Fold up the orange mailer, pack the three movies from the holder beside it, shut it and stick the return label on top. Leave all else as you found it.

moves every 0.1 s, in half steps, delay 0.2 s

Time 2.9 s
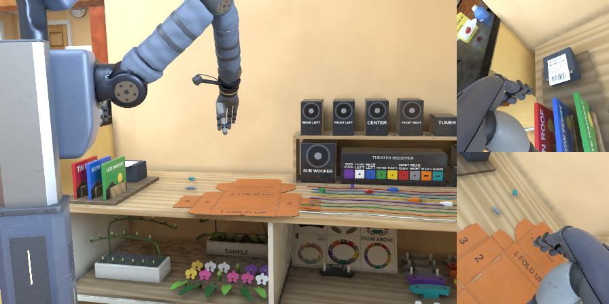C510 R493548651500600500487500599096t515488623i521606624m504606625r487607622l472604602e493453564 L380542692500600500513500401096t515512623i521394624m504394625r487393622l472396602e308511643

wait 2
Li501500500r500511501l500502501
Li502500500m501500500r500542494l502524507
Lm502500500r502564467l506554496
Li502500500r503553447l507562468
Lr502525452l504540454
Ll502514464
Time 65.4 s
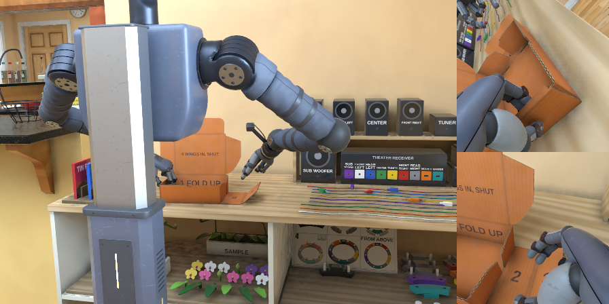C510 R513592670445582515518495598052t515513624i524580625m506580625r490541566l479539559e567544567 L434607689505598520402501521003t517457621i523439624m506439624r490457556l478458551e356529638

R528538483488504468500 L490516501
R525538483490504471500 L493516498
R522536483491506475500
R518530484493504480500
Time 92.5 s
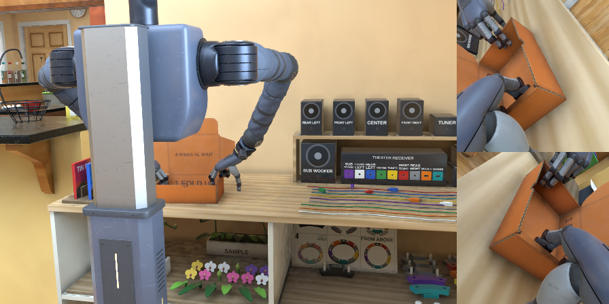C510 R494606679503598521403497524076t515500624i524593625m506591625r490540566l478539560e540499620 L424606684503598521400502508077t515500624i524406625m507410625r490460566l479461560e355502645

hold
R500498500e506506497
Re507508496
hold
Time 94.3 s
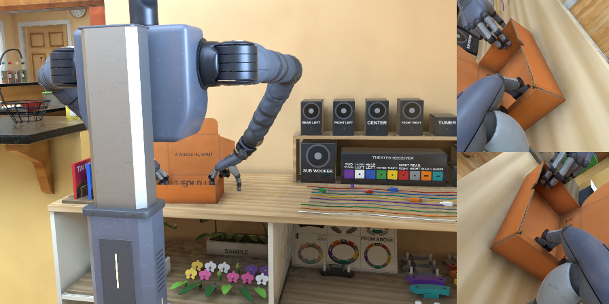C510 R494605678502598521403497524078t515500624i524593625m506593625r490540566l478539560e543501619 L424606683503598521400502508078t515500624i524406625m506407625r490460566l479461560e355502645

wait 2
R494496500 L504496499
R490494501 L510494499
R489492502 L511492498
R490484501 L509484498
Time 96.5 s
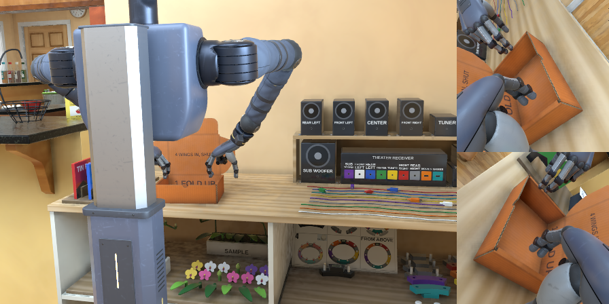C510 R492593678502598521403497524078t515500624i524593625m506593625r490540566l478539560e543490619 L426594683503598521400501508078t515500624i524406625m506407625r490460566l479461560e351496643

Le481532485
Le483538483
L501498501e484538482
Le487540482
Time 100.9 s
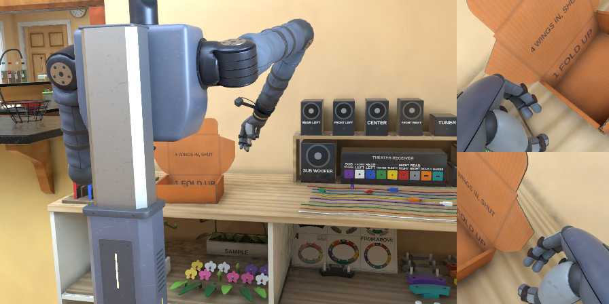C510 R513570694483598503470492595023t515527625i524565625m506566625r490540566l479539560e551475611 L419578686500600498455498411029t515475625i523431625m506431625r490460566l479461560e388572603

R520470552531518496500e504514502 L494500484550512466500
R508482533517516501500e500508503 L492502485553512463500e464506393
R499494511501514504500e491496505 L492502485553512463500e442494405
R492500500494512508500 L492502488549510467500e437486430
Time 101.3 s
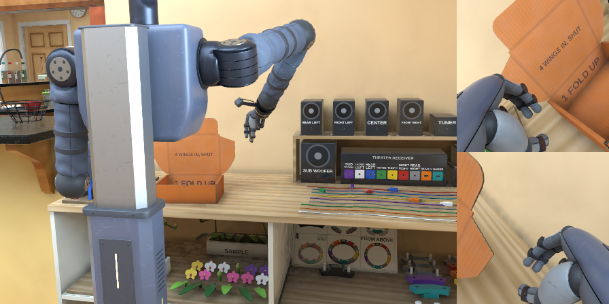C510 R518562707487595529481468593023t515527625i524565625m506566625r490540566l479539560e552477611 L419577684522593529452536420029t515475625i523431625m506431625r490460566l479461560e384577583

R489500497491510508500 L493504490540506473500e437482457
R489502497490508509500 L495506494533506476500e456486475
R487502498490506509500e488492505 L496508496530506479500e504498483
R488504495488508511500e491496505 L499506496530506479500e545512487
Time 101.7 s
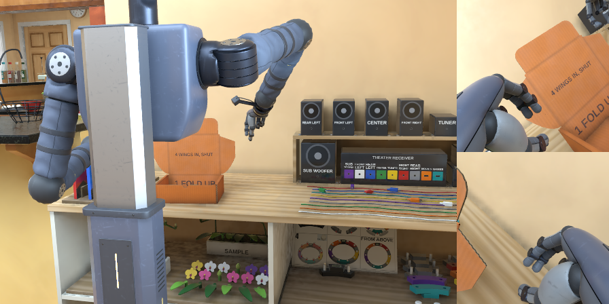C510 R517562708485595529492470595023t515527625i524565625m506566625r490540566l479539560e549475612 L419576683545570556460572443029t515475625i523431625m506431625r490460566l479461560e371574567

R488504495485510513500e491496505 L500502494532506479500e563516495
R486502496485508513500e490496507 L499498496531506480500e552512504
R485500498488506511500e491496505 L497498497524504484500e531506507
R486502496490506509500e493498504 L497500497516502488500
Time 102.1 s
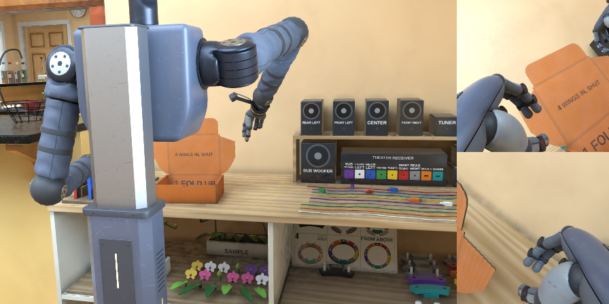C510 R514563707479595521500479598023t515527625i524565625m506566625r490540566l479539560e547474613 L418577682557548567471588462029t515475625i523431625m506431625r490460566l479461560e377576564

R488500495490506509500e493498504 L499500499515502490500e511504509
R489500497488508511500e499504501 L499496501504496496500e490498498
R487502498487508512500e513520499 L497492503490488507500e467492481
R485504495487506512500 L494488503479480513500e441484473
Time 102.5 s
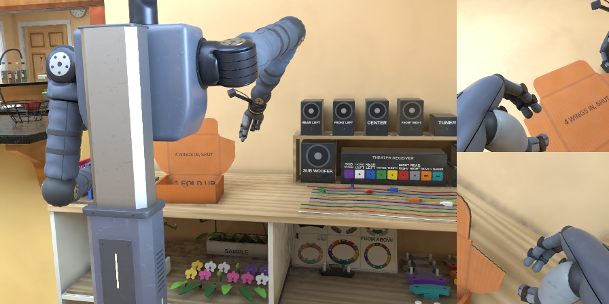C510 R511563706472595514506487599023t515527625i524565625m506566625r490540566l479539560e545473614 L418576681563531571480595476029t515475625i523431625m506431625r490460566l479461560e383577566

R488504492488506511500 L493486504471474515500e411474478
R490502495491504508500 L494486505466472517500
R496500498496502504500 L493484507472474514500
L491486508477476513500e350418575
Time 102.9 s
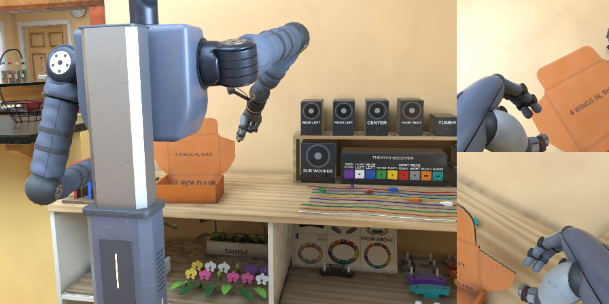C510 R508563704464593506512498599023t515527625i524565625m506566625r490540566l479539560e548478614 L416575683550546574477589460029t515475625i523431625m506431625r490460566l479461560e370573562

R499500501 L491490508477476513500e385418587
L490492509471472515500e427434587
L488488511465468515500e462454587
L484488512461462513500
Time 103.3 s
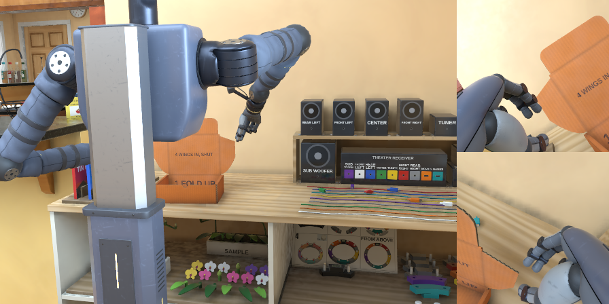C510 R507563704463593505513500599023t515527625i524565625m506566625r490540566l479539560e549479614 L414572684531564570477577440029t515475625i523431625m506431625r490460566l479461560e341558575

L479488513464456508500
L478488514466450501500
L477488513466444498500
L477488513466440495500e587542562
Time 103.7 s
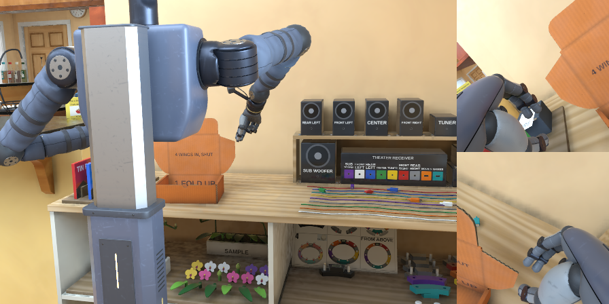C510 R507563704463593505513500599023t515527625i524565625m506566625r490540566l479539560e549479614 L410571686507583556492556418029t515475625i523431625m506431625r490460566l479461560e339553591

L474488516469436493500e594532566
L472490517472436493500e591522566
L471492518474438491500e584510561
L465498518478438487500e574502552
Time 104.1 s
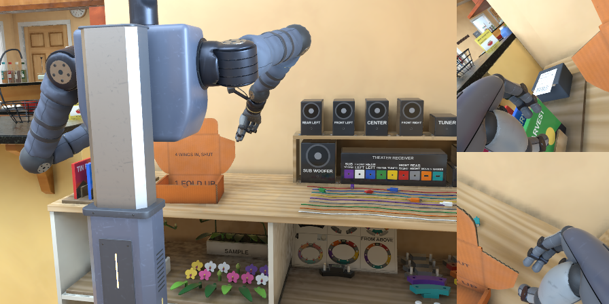C510 R507563704463593505513500599023t515527625i524565625m506566625r490540566l479539560e549479614 L404569688491594533531534411029t515475625i523431625m506431625r490460566l479461560e356562604

L461504519484434485500
L458510522488432484500e593514527
L456514523490432485500e630520513
L459520518490438485500e628510512
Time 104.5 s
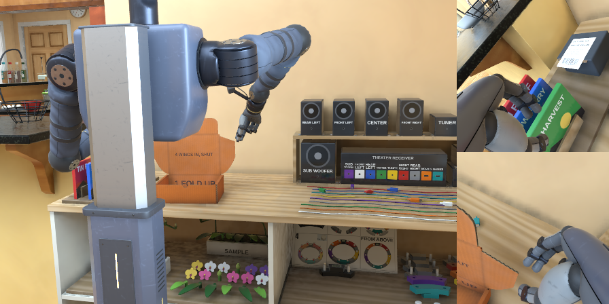C510 R507563704463593505513500599023t515527625i524565625m506566625r490540566l479539560e549479614 L397568691490599512571515432029t515475625i523431625m506431625r490460566l479461560e372563615

L465518512492448488500e598492517
L474512510495464494500e560488516
L486506505497482497500e526492509
L494502500500496500500
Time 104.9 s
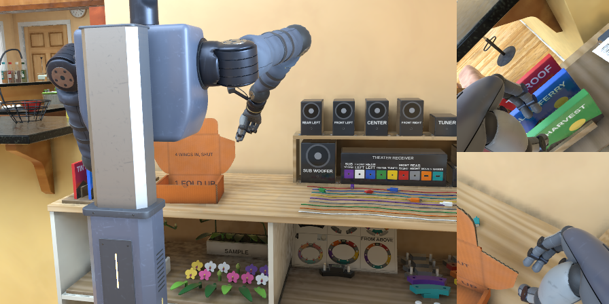C510 R507563704463593505513500599023t515527625i524565625m506566625r490540566l479539560e549479614 L390572695499600501595501469029t515475625i524431625m506431625r490460566l479461560e397564618

hold
L500500500
L500510500t500495500i500504500m500505500
L500528500
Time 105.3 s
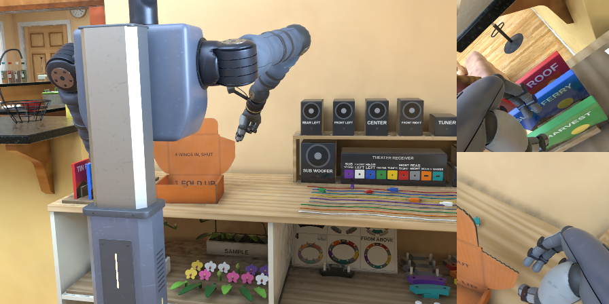C510 R507563704463593505513500599023t515527625i524565625m506566625r490540566l479539560e549479614 L388572695500600500597500477029t515475625i524431625m506431625r490460566l479461560e400563619

L499542499t500498499i501500500m500501500
L500546497t500493498i500502499m500502499r500500499l500500499
L500536497t500499500i500501500m500501500r500501500l500501500
L500516500r500501500
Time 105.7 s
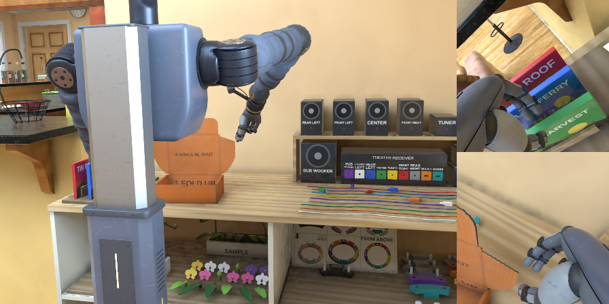C510 R507563704463593505513500599023t515527625i524565625m506566625r490540566l479539560e549479614 L388578695500600500597500477021t515471625i524435625m506435625r490460566l479461560e400565617

L500504500r500500501
Lt500501500
Lt500495500i500504500m500505500r500499500
hold
Li500505500m500505500
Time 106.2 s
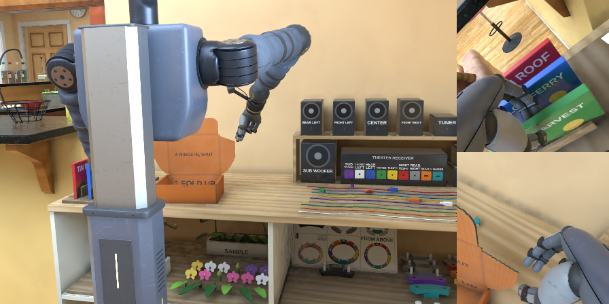C510 R507563704463593505513500599023t515527625i524565625m506566625r490540566l479539560e549479614 L388583695500600500597500477019t515470624i524435625m506436625r490460566l479461560e400566615

Lt500495500i500505500m500505500
Lt499500500i500505500m501500500
Lt500498499i500500499m500501499
Lt501491497i499502499m500503498r500500499l500499499
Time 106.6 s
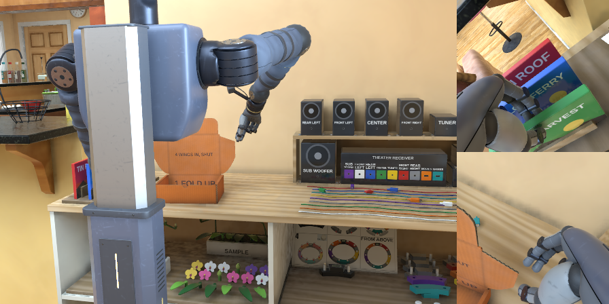C510 R507563704463593505513500599023t515527625i524565625m506566625r490540566l479539560e549479614 L388582695500600500597500477011t515466625i524440625m506441626r490460566l479461560e400566615

Lt501484495i499505498m499507497r500500497l501500497
Lt502482494i498508498m499508497
Li499508497m499509496r500500497l501500497
Li498509497r500500497l501500497
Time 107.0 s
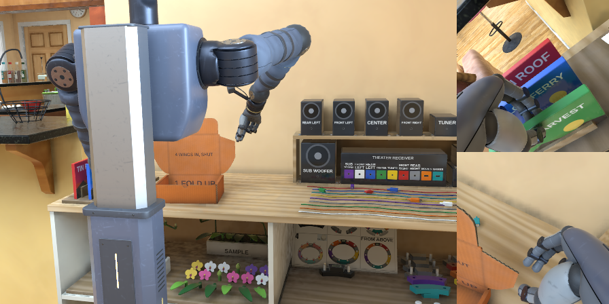C510 R507563704463593505513500599023t515527625i524565625m506566625r490540566l479539560e549479614 L388583695500600500597500477009t515465624i524440625m506441625r490460565l479461559e400566615

hold
Li499508497r500500497l500500498
Lr500500497l500500498
hold
Lt501483494r500499497l500499498
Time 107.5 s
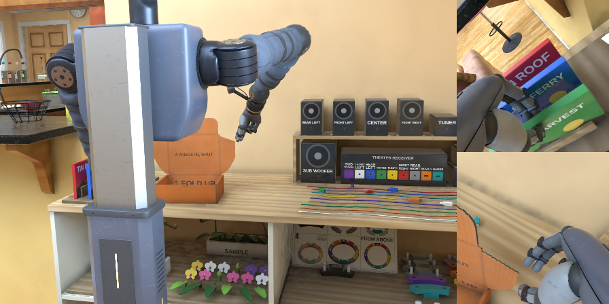C510 R507563704463593505513500599023t515527625i524565625m506566625r490540566l479539560e549479614 L388583695500600500597500476008t515464624i523441625m506441625r490460561l480461554e400566615

hold
L500482500
L500452500
L500432500r499499499l500499499
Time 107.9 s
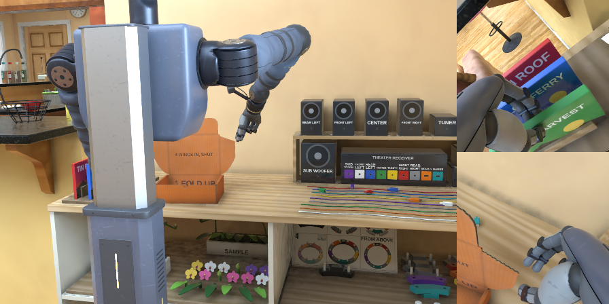C510 R507563704463593505513500599023t515527625i524565625m506566625r490540566l479539560e549479614 L388582695500600500597500477008t515464624i524441625m506441625r490459557l479460552e400566615

L500424500e528478529
L519440494500506500500e546486515
L552466486499520501500e540500494
L582484481500534503500r500498499l500499500e530512476
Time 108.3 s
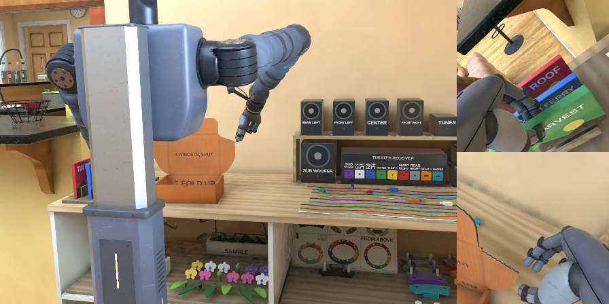C510 R507563704463593505513500599023t515527625i524565625m506566625r490540566l479539560e549479614 L388568695500600501597500476008t515464624i524441625m506441625r490458557l478459551e403563620

L605486473501546504500e526516466
L617486468503552503500e523516466
L617488468503552503500e514512471
L608494474503552503500e498510483
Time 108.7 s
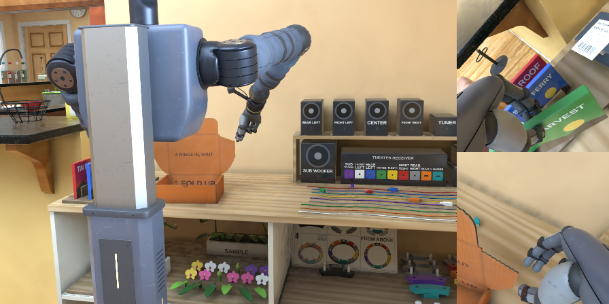C510 R507563704463593505513500599023t515527625i524565625m506566625r490540566l479539560e549479614 L407564690498600501587502450008t515464624i524441625m506441625r490457556l478458551e410564616

L593498484504552502500e478508496
L584500492504554502500e472506501
L581502495506558500500e482506495
L580502496508560500500e488506489
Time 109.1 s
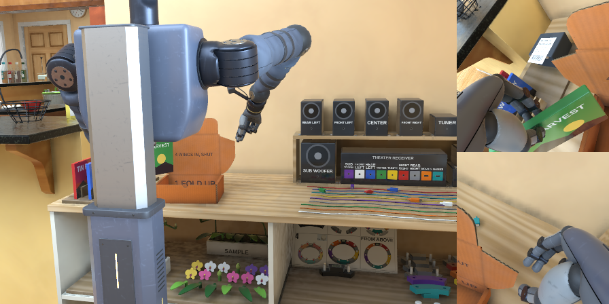C510 R507563704463593505513500599023t515527625i524565625m506566625r490540566l479539560e549480614 L429563685496600505561506421008t515464624i524442625m506441625r490457556l478458551e410567612

L577500499510560502500
L571500501510558502500
L562502504508554500500e469498514
L553502506506548500500e454490530
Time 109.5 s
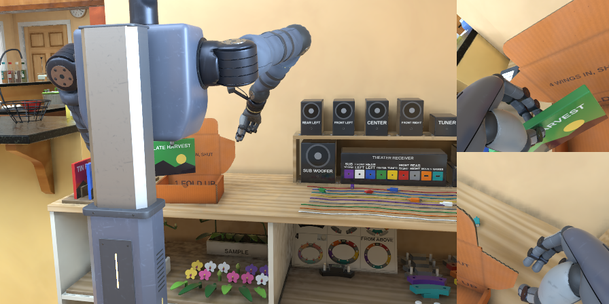C510 R507563704463593505513500599023t515527625i524565625m506566625r490540566l479539560e549479614 L447563685498599512520513403008t515464624i524442625m506441625r490457556l478458551e407568611

L542502505506538500500e453484534
L528500504504526499500e466488525
L513500502e484494512
hold
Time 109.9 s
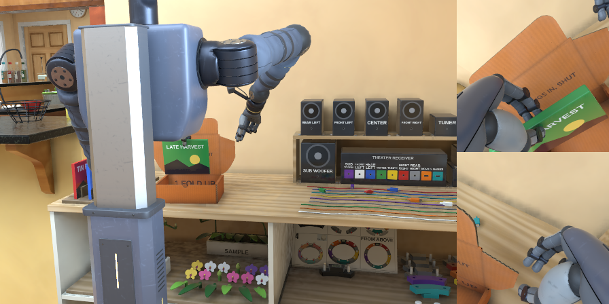C510 R507563704463593505513500599023t515527625i524565625m506566625r490540566l479539560e549479614 L458564685502599517488517402008t515464624i524442625m506441625r490457556l478458551e399566616

hold
hold
hold
L500518503507502499500e476502497
L503538506514502498500e455506492
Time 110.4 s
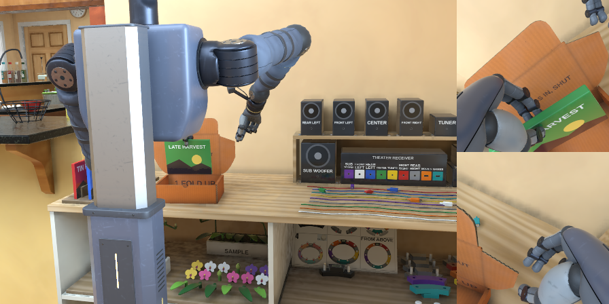C510 R507563704463593505513500599023t515527625i524565625m506566625r490540566l479539560e549479614 L459564686503598517486517403008t515464624i524442625m506441625r490457556l478458551e397565617

L502552509521502497500e453512478
L501556510523502496500e464518463
L501558507523502496500e477524451
L501554504523502496500e483522451
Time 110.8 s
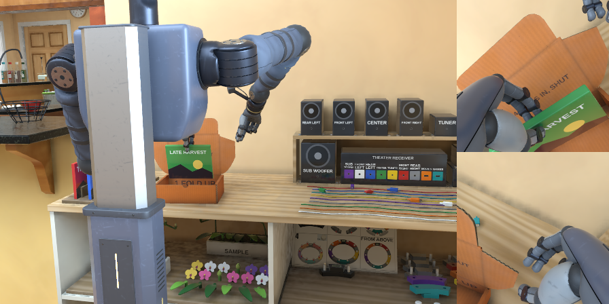C510 R507563704463593505513500599023t515527625i524565625m506566625r490540566l479539560e549479614 L459570687504596527485527405008t515464624i524442625m506441625r490457556l478458551e390567615

L501548504521500497500
L498542507519500497500
L500532508514500498500
L501522513509500498500
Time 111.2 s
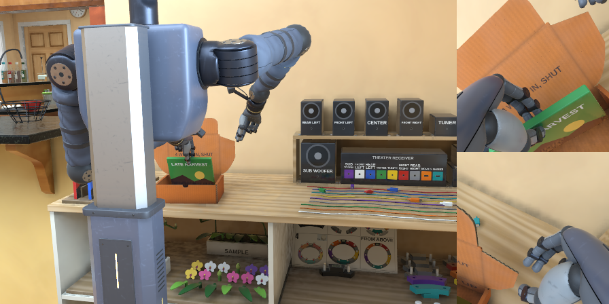C510 R507563704463593505513500599023t515527625i524565625m506566625r490540566l479539560e549479614 L460582689507591542485542411008t515464624i524442625m506441625r490457556l478458551e386571605

L502516511504500499500
L501512510503500500500t502487496i498506498m500506498
L502506509497498500500t500496499i499502499m500502499
L504502507490498501500t500501500i500499500m500499500
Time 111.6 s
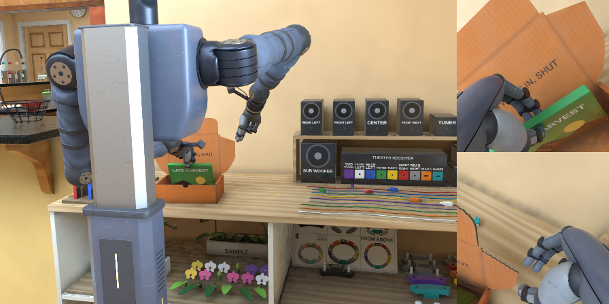C510 R507563704463593505513500599023t515527625i524565625m506566625r490540566l479539560e549479614 L460588692509587548485549414008t515464624i524442625m506441625r490457556l478458551e386572603

L503504506486498502500t500502500i501498500m500498500
L503508503483498502500t500503500i501497500m500496500
L501512499481498503500t500504500i500496500m500495500
L499514493480498505500t500511500i500490500m500490500r500502504l500502504e503490524
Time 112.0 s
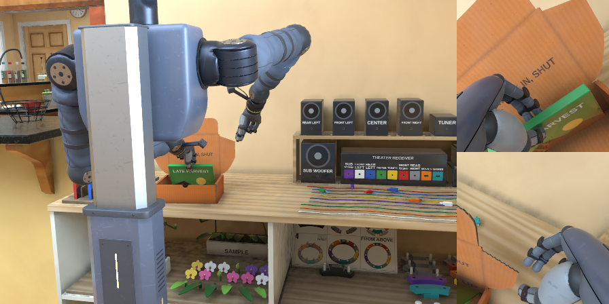C510 R507563704463593505513500599023t515527625i524565625m506566625r490540566l479539560e549479614 L461589693507590543486544411011t515466625i524440625m506440625r490457556l478458551e388571605

L498514489481496503500r500501503l500501503e496486528
L498514489483498502500t500503500i500498500m500498500r500502507l501502506e495488521
L499512490486500502500t500506500i500493500m500493500r500501504l501500503e501494513
L499510490489500502500t500511500i500488500m500488500r500500504l500500503e503498506
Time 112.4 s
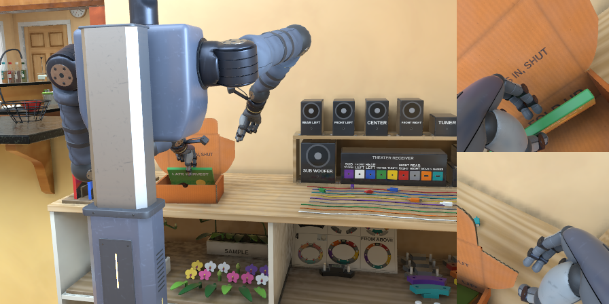C510 R507563704463593505513500599023t515527625i524565625m506566625r490540566l479539560e549479614 L461592691504595530487531406029t515475625i524431625m506431625r490458559l478460553e389569609

L500510494490500501500r500500502l500500502
L499512496490500501500r500500502
L499516496493500501500
L500518497493500501500r500500502l501500501
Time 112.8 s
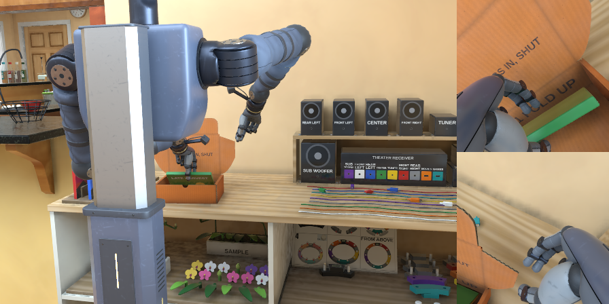C510 R507563704463593505513500599023t515527625i524565625m506566625r490540566l479539560e549479614 L460595689503598521487522403049t515485625i524421625m506421625r490459563l478460557e389568611

L500518497493500501500r500501501
L500518497493500501500t500503500i499497500m500497500r500501501
L499520496t500510499i499491500m500491500r500501501l500501501
L499520499496500501500t500511499
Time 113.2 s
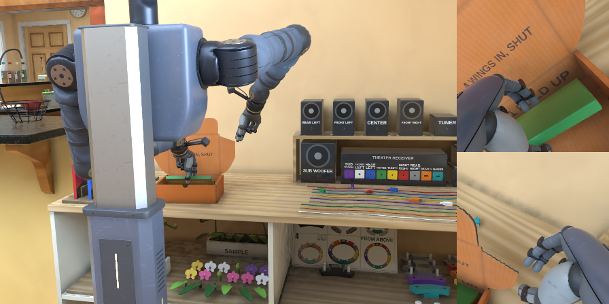C510 R507563704463593505513500599023t515527625i524565625m506566625r490540566l479539560e549479614 L460599688502599516486516402055t515488625i524419625m506418625r490459565l479460559e390568611

L499522499t501510499i500494500
L500522500497500500500
L500524497497500500500
L500520497t500504500i500496500m500496500
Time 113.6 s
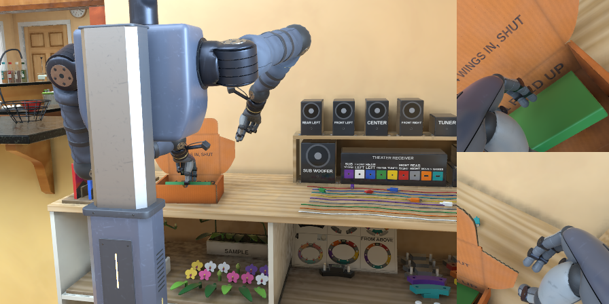C510 R507563704463593505513500599023t515527625i524565625m506566625r490540566l479539560e549479614 L460603688501599512486512402074t515499624i523410625m506410625r490460566l478461560e390569611

L499520499504500499500t500504500i500494500m500494500
L500520500510500499500i500495500m500495500
L499518499513500499500t500501501
L500512497514500498500
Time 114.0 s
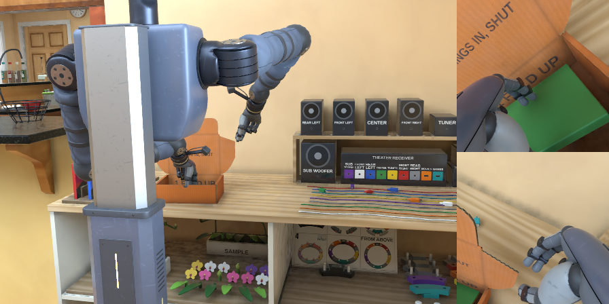C510 R507563704463593505513500599023t515527625i524565625m506566625r490540566l479539560e549479614 L460608687502599512486512402083t515504624i523406625m506406625r490460566l478461560e390569609

L500506492t500498501
L499502487t500497501
L498500491t500497500
hold
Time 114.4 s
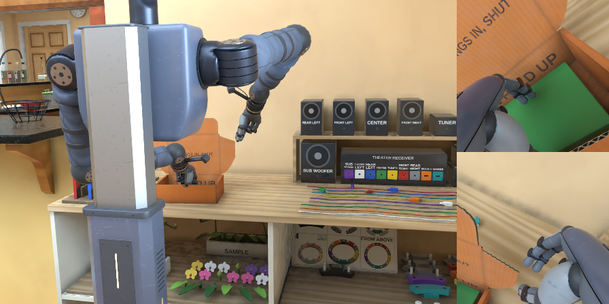C510 R507563704463593505513500599023t515527625i524565625m506566625r490540566l479539560e549479614 L460611687503598521487521403087t515506624i524404625m506404625r490460566l478461560e389571606

hold
hold
L500468497497500500500t500496500i500505500m500504500e495494512
L499434496493500501500t500495500m500505500
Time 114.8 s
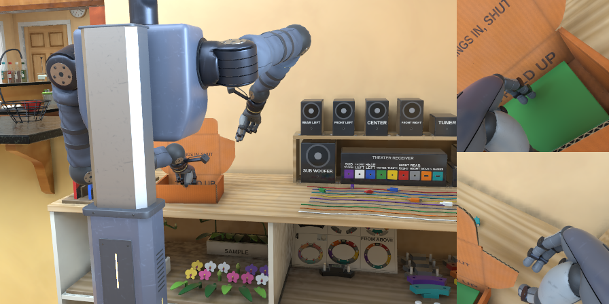C510 R507563704463593505513500599023t515527625i524565625m506566625r490540566l479539560e549479614 L460611686503598521487521403083t515503625i524404625m506404625r490460566l478461560e389571605

L499414496490500501500i500505500m500505500
L495410497490498501500t500493500i500508500m500508500
L464420502492484500500t500489500i500512500m500512500
L429434510493468498500t500489500i500512500m500512500
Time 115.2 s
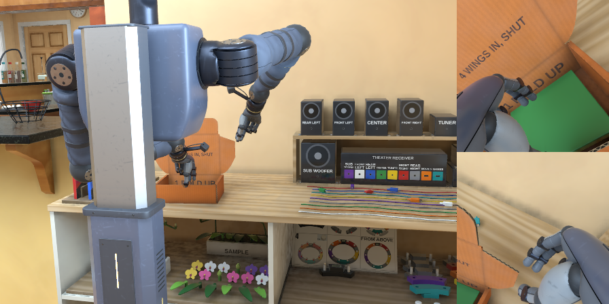C510 R507563704463593505513500599023t515527625i524565625m506566625r490540566l479539560e549479614 L459599685502599516487517402074t515498625i523409625m506409625r490460566l478461560e388570608

L400442514493456498500t500489500i500512500m500512500e478494509
L383444516496446498500t500490500i500512500m500512500e478492512
L374448518496438498500t500490500i500505500m500505500
L376454520496436498500t500491500i500505500m500505500
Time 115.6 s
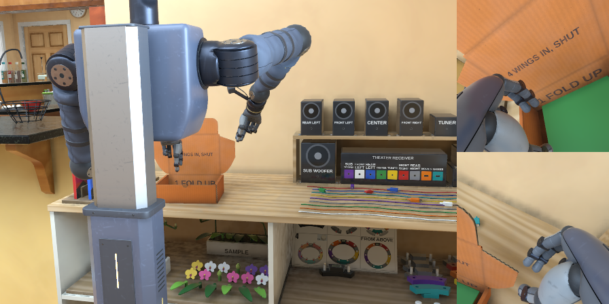C510 R507563704463593505513500599023t515527625i524565625m506566625r490540566l479539560e549479614 L446584686501599511507511401050t515487625i523422625m506422625r490460566l478461560e387568611

L384460520496440498500t500499500
L393468521496444498500t500495499i500506499m500506499r500499498l500499498
L403482520496450498500t500499500i500501500m500501500r500499500l501500500e489486521
L410496516496454498500t500491498i500503499m500503499r500500499l501500499e485488516
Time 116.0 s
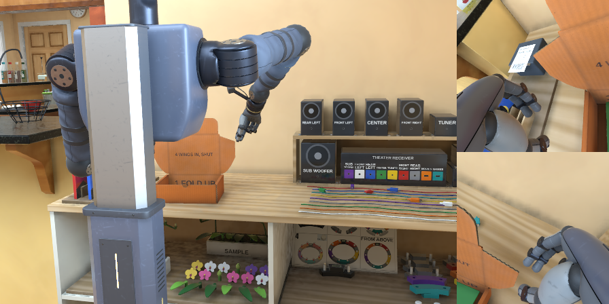C510 R507563704463593505513500599023t515527625i524565625m506566625r490540566l479539560e549479614 L420574690499600508550508414032t515477625i524430625m506430625r490460566l478461560e384566614

L414502515496456498500t499500500i500498500m500499500r500500501l500500501
L416502514497458500500
L417502512497460500500i500498501
L420502512496460498500
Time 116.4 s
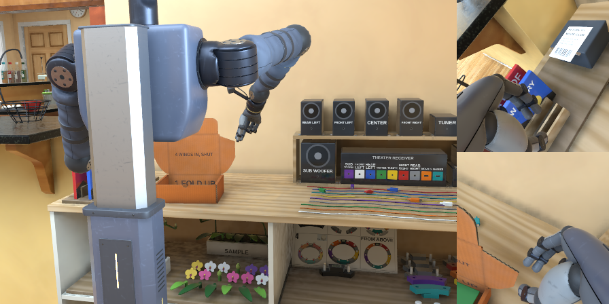C510 R507563704463593505513500599023t515527625i524565625m506566625r490540566l479539560e549479614 L400572694499600504577503437024t515472624i523433625m506433625r490460565l479461559e381564617

L426504513496464498500e513494512
L434504510497468500500e522496510
L447502507497474500500e515494511
L457500506500478500500e508494512
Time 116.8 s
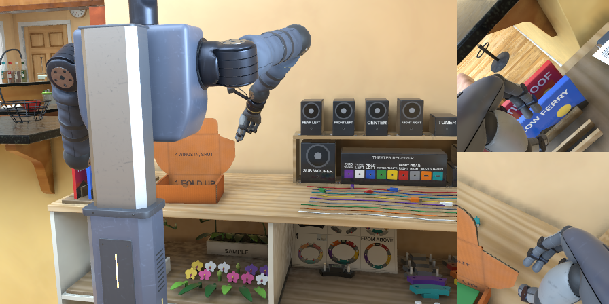C510 R507563704463593505513500599023t515527625i524565625m506566625r490540566l479539560e549479614 L382572697500600501592501462029t515475624i524431626m506432625r490459566l478461560e381562620

L474500504500488500500
hold
hold
L501500499
